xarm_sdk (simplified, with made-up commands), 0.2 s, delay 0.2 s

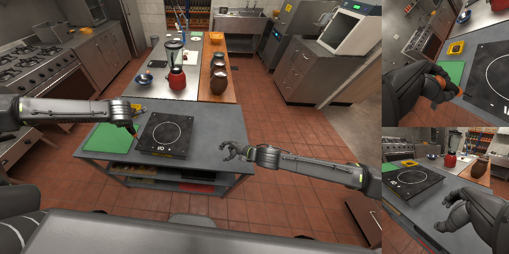R 417 -117 172, -10 51 -85, 98 21 1, 44, tips 13 11 105, 20 68 105, 6 68 105, -8 34 55, -18 33 50. L 466 325 254, -1 -2 -100, -65 -76 2, 25, tips 13 -20 104, 21 -56 105, 5 -58 106, -9 -36 47, -18 -35 43. Base. Head 6 51. Camera 129 8 723, 62 6 -78, 10 -99 0
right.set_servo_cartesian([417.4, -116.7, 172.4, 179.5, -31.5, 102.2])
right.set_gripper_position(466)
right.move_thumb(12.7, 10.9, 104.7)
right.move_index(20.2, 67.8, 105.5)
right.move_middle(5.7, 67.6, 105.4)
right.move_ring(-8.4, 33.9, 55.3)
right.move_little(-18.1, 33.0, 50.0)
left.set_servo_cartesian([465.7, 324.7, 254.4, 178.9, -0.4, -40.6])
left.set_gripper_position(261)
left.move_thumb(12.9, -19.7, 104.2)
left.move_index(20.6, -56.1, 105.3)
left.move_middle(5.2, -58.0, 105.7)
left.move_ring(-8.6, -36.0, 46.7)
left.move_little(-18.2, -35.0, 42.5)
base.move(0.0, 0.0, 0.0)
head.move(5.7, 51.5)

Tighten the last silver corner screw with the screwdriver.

right.set_servo_cartesian([417.3, -117.7, 172.4, 179.4, -31.6, 102.2])
right.move_thumb(12.9, 11.0, 104.8)
right.move_ring(-8.5, 33.9, 54.5)
right.move_little(-17.9, 33.0, 50.1)
left.set_servo_cartesian([465.7, 329.3, 258.7, 180.0, 0.4, -21.3])
left.set_gripper_position(100)
left.move_thumb(14.5, -39.0, 98.3)
left.move_index(19.1, -48.0, 103.2)
left.move_middle(5.0, -46.8, 101.6)
left.move_ring(-8.7, -36.1, 46.5)
left.move_little(-17.9, -34.9, 42.5)
base.move(0.1, 0.0, 0.0)
